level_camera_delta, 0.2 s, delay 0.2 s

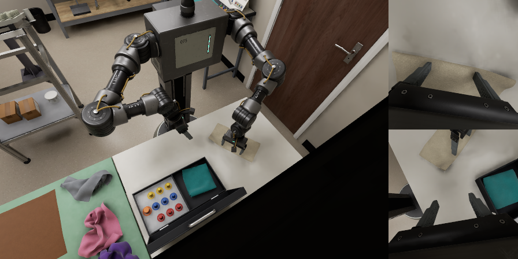R 7 864 550, 45 89 -3, 26 -16 -95, 72. L 255 981 522, 0 100 0, -86 0 51, 100. Base. Camera 1835, 4 84 55, 100 -5 0

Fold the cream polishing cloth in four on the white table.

R500500500 L486501502500511500500 B500500500
